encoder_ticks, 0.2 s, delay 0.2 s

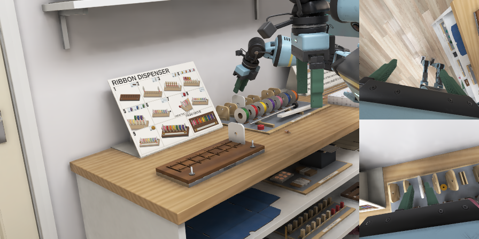R joints 138 93 -93 90 -109 79 40, 469 -701 120, 36 -33 -87, -69 -73 0, 28. L joints 18 132 48 108 137 -98 45, 393 284 319, 0 0 -100, 0 -100 0, 110. Torso joints 304. Base. Camera 581 1113 523, 8 -96 -28, -99 -6 -8
3619,3101,992,3068,803,2947,2507,28,2252,3554,2594,3273,3605,937,2560,110,304,0,0,2048

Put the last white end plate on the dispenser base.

3618,3102,992,3065,801,2945,2506,28,2252,3554,2594,3272,3605,937,2560,110,304,0,0,2048
